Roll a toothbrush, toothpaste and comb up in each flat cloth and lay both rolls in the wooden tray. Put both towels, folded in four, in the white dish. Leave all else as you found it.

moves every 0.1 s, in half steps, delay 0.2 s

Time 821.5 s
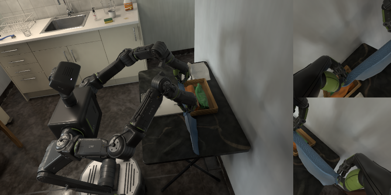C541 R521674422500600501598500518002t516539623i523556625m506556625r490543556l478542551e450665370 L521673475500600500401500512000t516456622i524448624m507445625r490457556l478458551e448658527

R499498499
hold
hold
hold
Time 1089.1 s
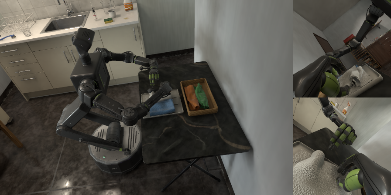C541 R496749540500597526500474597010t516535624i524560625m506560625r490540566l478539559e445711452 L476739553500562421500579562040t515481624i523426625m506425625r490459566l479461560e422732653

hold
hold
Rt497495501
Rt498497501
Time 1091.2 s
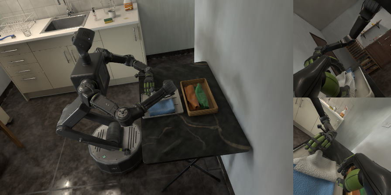C541 R502726511500596526500474596012t515534624i524560625m506560626r490540566l478539559e440699441 L467743535500562421500579562040t515481624i523426625m506425625r490459566l479461560e424737647

hold
hold
R499498501
hold
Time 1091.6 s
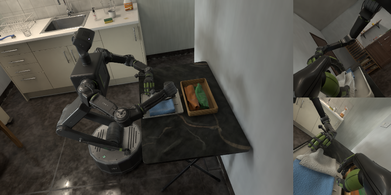C541 R503725509500597526500474597012t515534624i524560625m506560626r490540566l478539559e440699441 L466743535500562421500579562040t515481624i523426625m506425625r490459566l479461560e423737647

L503498500
L510498501
L513496501
L513496501
L514498500
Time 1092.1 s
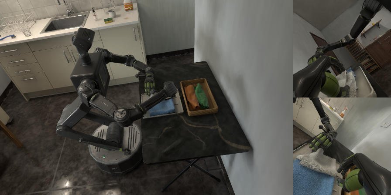C541 R503725509500597526500474597012t515534624i524560625m506560626r490540566l478539559e440699441 L468743536500562421500579562040t515481624i523426625m506425625r490459566l479461560e424737646

L516498501
L514496502
L516496501
L514494500
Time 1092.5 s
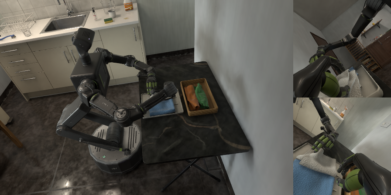C541 R503725509500597526500474597012t515534624i524560625m506560626r490540566l478539559e440699441 L472743536500562421500579562040t515481624i523426625m506425625r490459566l479461560e426737644

L514494500
L513494501
L513492501
L514490502
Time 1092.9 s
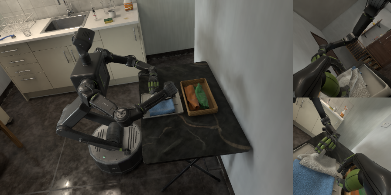C541 R503725509500597526500474597012t515534624i524560625m506560626r490540566l478539559e440699441 L475742535500562421500579562040t515481624i523426625m506425625r490459566l479461560e428736643

L513492501
L513494501
L513494501
L511492500
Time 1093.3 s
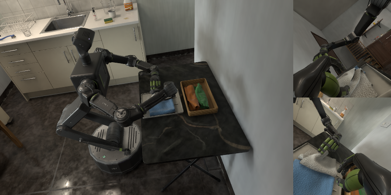C541 R503725509500597526500474597012t515534624i524560625m506560626r490540566l478539559e440699441 L479741536500562421500579562040t515481624i523426625m506425625r490459566l479461560e429736641

L511494500e511492497
L511494500
L511494502
L507494501
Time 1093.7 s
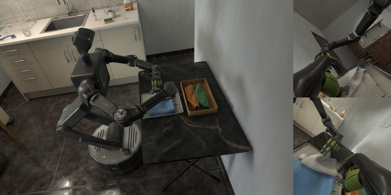C541 R503725509500597526500474597012t515534624i524560625m506560626r490540566l478539559e440699441 L482740535500562421500579562040t515481624i523426625m506425625r490459566l479461560e432735640

hold
L500498500
hold
hold
hold
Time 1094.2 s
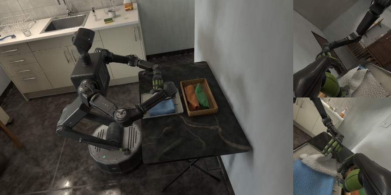C541 R503725509500597526500474597012t515534624i524560625m506560626r490540566l478539559e440699441 L483739535500562421500579562040t515481624i523426625m506425625r490459566l479461560e432734640

hold
L497500503
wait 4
L494490503
L490482505
L487482507
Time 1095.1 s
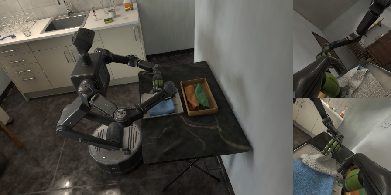C541 R503725509500597526500474597012t515534624i524560625m506560626r490540566l478539559e440699441 L483739536500562421500579562040t515480624i523426625m506426625r490459566l479461560e432734640

L486488512
L485494516
L482496519
L480498525
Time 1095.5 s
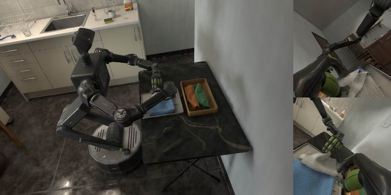C541 R503725509500597526500474597012t515534624i524560625m506560626r490540566l478539559e440699441 L480737538500562421500579562040t515480624i523426625m506425625r490459566l479461560e430733643

L480498530
L478498535
L478500535e477492528
L485500522
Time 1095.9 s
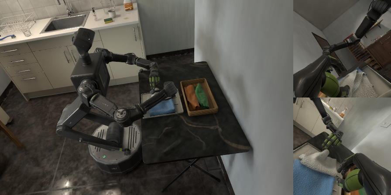C541 R503725509500597526500474597012t515534624i524560625m506560626r490540566l478539559e440699441 L476736543500562421500579562040t515480624i523426625m506425625r490459566l479461560e425733649

L493498507
hold
hold
L505500518
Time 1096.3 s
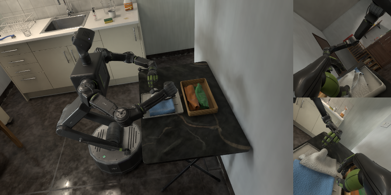C541 R503725509500597526500474597012t515534624i524560625m506560626r490540566l478539559e440699441 L474737547500562421500579562040t515480624i523426625m506426625r490459566l479461560e423732651

L511500538
L515502539
L518502528
L524502515
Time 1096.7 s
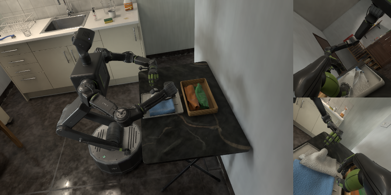C541 R503725509500597526500474597012t515534624i524560625m506560626r490540566l478539559e440699441 L476737553500562421500579562040t515481624i523426625m506426625r490459566l479461560e422732653

L530502509
L537502505
L543502504e529494478
L550504503e533492474
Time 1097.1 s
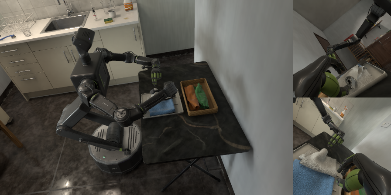C541 R503725509500597526500474597012t515534624i524560625m506560626r490540566l478539559e440699441 L483738556500562421500579562040t515481624i523426625m506426625r490459566l479461560e425732650

L550504503
L530502501
L508498500
hold
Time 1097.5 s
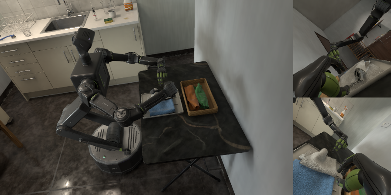C541 R503725509500597526500474597012t515534624i524560625m506560626r490540566l478539559e440699441 L493739556499562421500579562040t515480624i523426625m506426625r490459566l479461560e431731645

hold
R497512533 L491500492t500506500i500494500m500494500
R496528562e518508522 L484500482t500508500i500493500m500493500
R495534572 L480500478
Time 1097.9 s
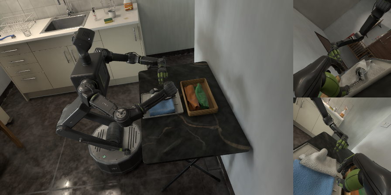C541 R503726511500597526500474597012t515534624i524560625m506560626r490540566l478539559e441699441 L492739555500562421500579562042t515481624i523425625m507425625r490459566l479461560e431731644

R495532564 L481498479m500497500
R495532555 L484498479
R494530547 L487500479
R494530538 L491502478
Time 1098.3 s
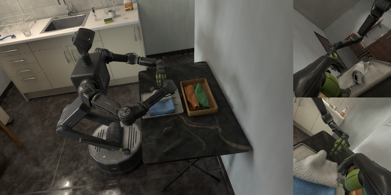C541 R502734526500597526500474597012t515534624i524560625m506560626r490540566l478539559e444703447 L489739551500562421500579562055t515488624i523419625m507418625r490459566l479461560e430733644

R495532534 L492504476
R497532530 L492504476
R496530524 L494506478
R496526519 L494506480e505500491
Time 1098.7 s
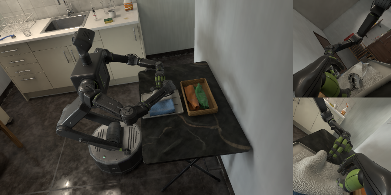C541 R501741533500597526500474597012t515534624i524560625m506560626r490540566l478539559e446706451 L487741545500562421500579562055t515488624i523419625m507418625r490459566l479461560e430734642

R496524513 L494504486
R497520506 L494500495
R499516501 L491500497
R499510499 L490498502
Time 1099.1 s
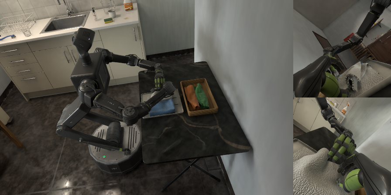C541 R501747536500597526500474597012t515534624i524560625m506560626r490540566l478539559e446709453 L486742542500562421500579562055t515488624i523419625m507418625r490459566l479461560e431734641

R497508500 L490498502
R497506500 L493498499
hold
Rt501499500
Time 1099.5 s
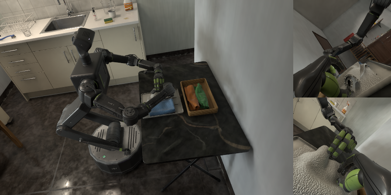C541 R501749536500597526500474597011t515534624i524560625m506560625r490540566l478539559e446710453 L485742542500562421500579562055t515488624i523419625m507418625r490459566l479461560e430735642

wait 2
L494496500
Rt500498501 L487496499
L484498499
Rm500500499 L484496499
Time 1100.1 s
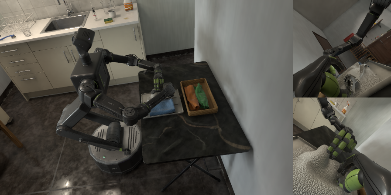C541 R501749536500597526500474597011t515534624i524560625m506560625r490540566l478539559e446710453 L484742542500562421500579562055t515488624i523419625m507418625r490459566l479461560e429735643

L486496498
Rt501497500 L486496498
L486496498
L484496496
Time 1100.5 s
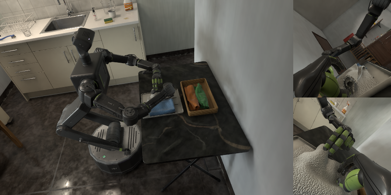C541 R501749536500597526500474597011t515534624i524560625m506560625r490540566l478539559e446710453 L481741542500562421500579562055t515488624i523419625m507418625r490459566l479461560e428735644

Rt501497501m500500501 L484494493
L487494493
L487494493
L487494493
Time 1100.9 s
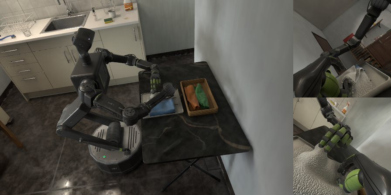C541 R501749536500597526500474597012t515533624i524560625m506560625r490540566l478539559e446710453 L478741541500562421500579562055t515488624i523419625m507418625r490459566l479461560e427735645

L490494496
hold
hold
hold
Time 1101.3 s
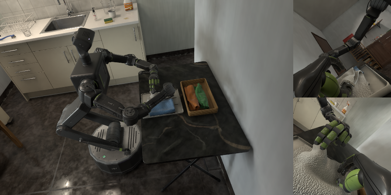C541 R501749536500597526500474597012t515533624i524560625m506560625r490540566l478539559e446710453 L476740540500562421500579562055t515488624i523419625m507418625r490459566l479461560e427735645

L496492496
Rt500497501 L491488495
Rm500501500 L490486493
L489486495
L489490495
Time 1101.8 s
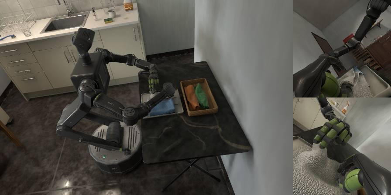C541 R501749536500597526500474597012t515533624i524560625m506560625r490540566l478539559e446710453 L475739539500562421500579562055t515488624i523419625m507418625r490459566l479461560e427735646

L487492493e502494504
L487494493e502494504
L489496495e499498504
L487496496e497500503
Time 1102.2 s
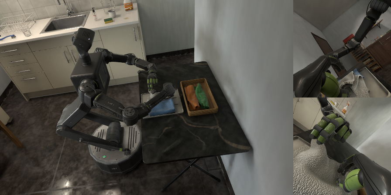C541 R501749536500597526500474597012t515533624i524560625m506561625r490540566l478539559e446710453 L473737538500562421500579562055t515488624i523419625m507418625r490459566l479461560e427733647

L486496495e497500503
L486498495e497500503
Rm500499500 L484498496
L486498498
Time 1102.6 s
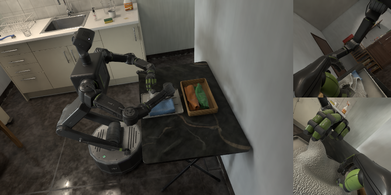C541 R501749536500597526500474597012t515533624i524560625m506561625r490540566l478539559e446710453 L470736537500562421500579562055t515488624i523419625m507418625r490459566l479461560e427733647

L486498498
L491498497
L496498499
hold
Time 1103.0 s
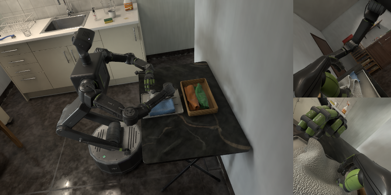C541 R501749536500597526500474597012t515533624i524560625m506560625r490540566l478539559e446710453 L467736536500562421500579562055t515488624i523419625m507418625r490459566l479461560e426733648

hold
Rm500501500 L511500502
L523504508
L529504508
Rm500500501 L524502506
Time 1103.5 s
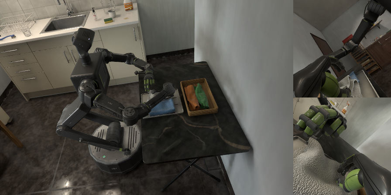C541 R501749536500597526500474597012t515533624i524560625m506560625r490540566l478539559e446710453 L469737536500562421500579562055t515488624i523419625m507418625r490459566l479461560e426734647

L521500504
L518502501
L516500501
L511498500
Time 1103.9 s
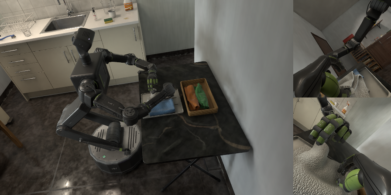C541 R501749536500597526500474597012t515533624i524560625m506560626r490540566l478539559e446710453 L475738538500562421500579562055t515488624i523419625m507418625r490459566l479461560e428734645

L508498494
Rm500500499 L505498489
L505496483
L504496479e514494488
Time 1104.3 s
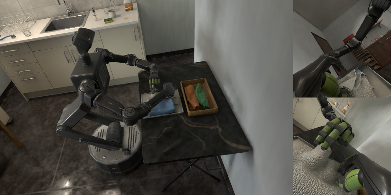C541 R501749536500597526500474597012t515533624i524560625m506560626r490540566l478539559e446710453 L477738537500562421500579562055t515488624i523419625m507418625r490459566l479461560e429735643

Rm500501500 L501494479
L501494482
L500492486
L495490490
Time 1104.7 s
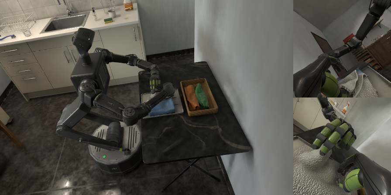C541 R501749536500597526500474597012t515533624i524560625m506560625r490540566l478539559e446710453 L478737532500562421500579562055t515488624i523419625m507418625r490459566l479461560e432734640

L491488492
L490486493
L487484496
L486484498
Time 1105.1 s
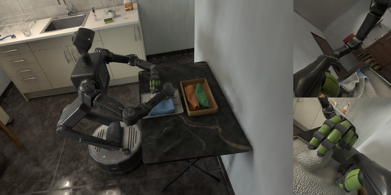C541 R501749536500597526500474597012t515533624i524560625m506561625r490540566l478539559e446710453 L477735530500562421500579562055t515488624i523419625m507418625r490459566l479461560e433733640

L490488499
Rm500500501
hold
hold
